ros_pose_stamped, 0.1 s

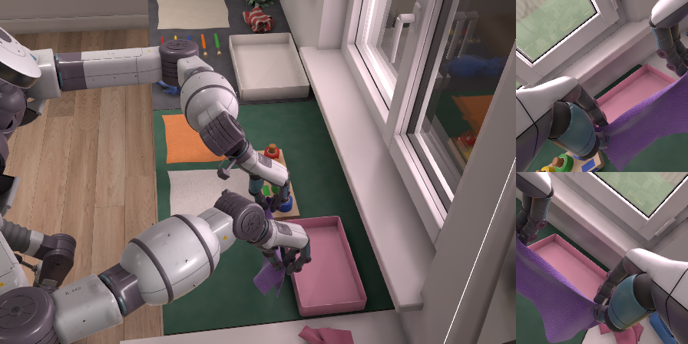R 830 -328 175, 2 -1 -100, 98 22 1, 0, tips 22 48 152, 30 68 154, 6 68 153. L 806 -134 176, 1 0 -100, -100 0 -1, 0, tips 22 -50 151, 30 -70 153, 6 -66 153. Base. Camera 675 -1175 1287, 7 72 -69, 100 -6 4
right_pose: {position: {x: 0.8298, y: -0.3276, z: 0.1753}, orientation: {x: 0.626, y: 0.780, z: 0.002, w: 0.008}}
right_gripper: {position: 0.0000}
right_thumb: {thumb_x: 0.0222, thumb_y: 0.0477, thumb_z: 0.1521}
right_index: {index_x: 0.0302, index_y: 0.0678, index_z: 0.1538}
right_middle: {middle_x: 0.0056, middle_y: 0.0683, middle_z: 0.1534}
left_pose: {position: {x: 0.8064, y: -0.1344, z: 0.1756}, orientation: {x: -0.707, y: 0.707, z: -0.006, w: 0.003}}
left_gripper: {position: 0.0000}
left_thumb: {thumb_x: 0.0222, thumb_y: -0.0505, thumb_z: 0.1515}
left_index: {index_x: 0.0303, index_y: -0.0700, index_z: 0.1535}
left_middle: {middle_x: 0.0056, middle_y: -0.0660, middle_z: 0.1533}
base: {forward: 0.0000, left: 0.0000, turn_left: 0.000}

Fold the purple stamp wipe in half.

right_pose: {position: {x: 0.7965, y: -0.3314, z: 0.1673}, orientation: {x: 0.626, y: 0.780, z: 0.001, w: 0.001}}
right_thumb: {thumb_x: 0.0230, thumb_y: 0.0565, thumb_z: 0.1493}
right_index: {index_x: 0.0299, index_y: 0.0620, index_z: 0.1518}
right_middle: {middle_x: 0.0057, middle_y: 0.0664, middle_z: 0.1526}
left_pose: {position: {x: 0.7730, y: -0.1373, z: 0.1676}, orientation: {x: -0.707, y: 0.707, z: -0.002, w: 0.001}}
left_thumb: {thumb_x: 0.0228, thumb_y: -0.0566, thumb_z: 0.1495}
left_index: {index_x: 0.0300, index_y: -0.0650, index_z: 0.1517}
left_middle: {middle_x: 0.0058, middle_y: -0.0659, middle_z: 0.1523}
base: {forward: -0.0001, left: 0.0000, turn_left: 0.000}
